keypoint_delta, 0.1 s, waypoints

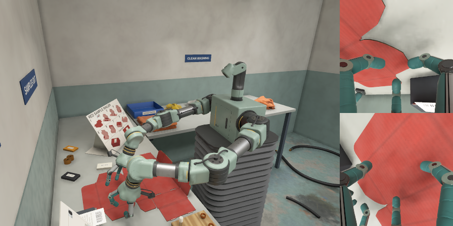R -242 651 831, -32 89 -32, 62 45 65, 100, tips 0 -58 147, 50 29 147, -50 29 147. L -185 663 685, -32 94 14, 43 27 -86, 45, tips 0 31 132, 26 -15 133, -26 -15 133. Base. Camera 701, 0 33 94, 100 -2 0

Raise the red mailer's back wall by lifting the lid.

R500500501497498498504502503t500500500i500500500m500500500 L500500502500498503504502496t500500501i500501500m500500500 B500500500
